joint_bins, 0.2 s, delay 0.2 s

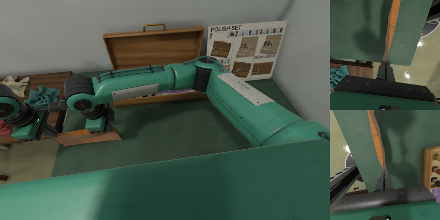R joints 72 -6 -86 101 73 -99 17, 377 173 921, 0 0 -100, 100 -4 0, 2. L joints 77 84 -89 134 80 -83 -41, 380 376 921, 0 0 -100, -100 4 0, 3. Torso joints 638. Base. Head -8 58. Camera 123 -6 1414, 52 -8 -85, -14 -99 0

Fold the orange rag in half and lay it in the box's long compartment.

128 128 128 128 128 128 128 0 128 128 128 128 128 128 128 13 128 128 128 128 128 128
